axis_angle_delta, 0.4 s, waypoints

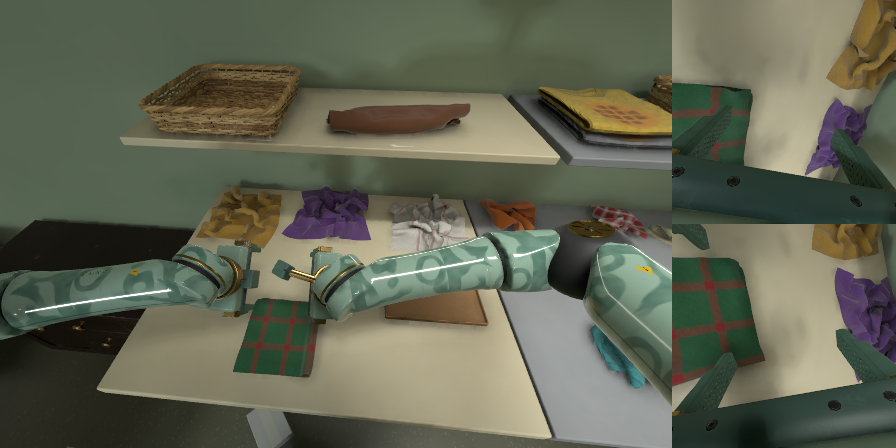R 428 87 919, 49 36 -80, 85 2 53, 110. L 426 221 922, 54 0 -84, 84 1 54, 110. Base. Head 6 46. Camera 135 8 1409, 69 7 -72, 10 -99 0

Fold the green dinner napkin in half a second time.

right position: 0.0 0.0 0.0; rotation: 0.26 0.64 -0.73 0.1
left position: 0.1 0.0 0.0; rotation: 0.74 0.23 -0.64 0.1
base: -4.4 0.0 0.0
